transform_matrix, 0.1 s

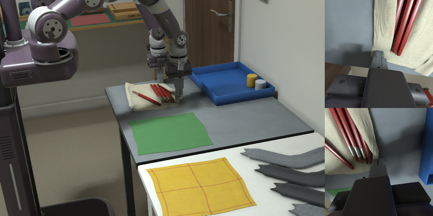R 521 -63 44, 1 3 -100, 100 0 1, 2. L 496 139 15, 0 -2 -100, -100 0 0, 0. Base. Camera 70 -1647 766, 21 88 -43, 97 -25 -5
right matrix: -0.002 1.000 0.005 0.521 0.999 0.002 0.035 -0.063 0.035 0.005 -0.999 0.044; gripper: 0.002
left matrix: 0.003 -1.000 0.003 0.496 -1.000 -0.003 -0.016 0.139 0.016 -0.003 -1.000 0.015; gripper: 0.000
base: 0.000 0.000 0.000

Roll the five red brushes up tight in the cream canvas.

right matrix: -0.003 1.000 0.005 0.521 0.999 0.002 0.034 -0.063 0.034 0.005 -0.999 0.044; gripper: 0.001
left matrix: 0.003 -1.000 0.005 0.502 -1.000 -0.004 -0.016 0.140 0.016 -0.005 -1.000 0.014
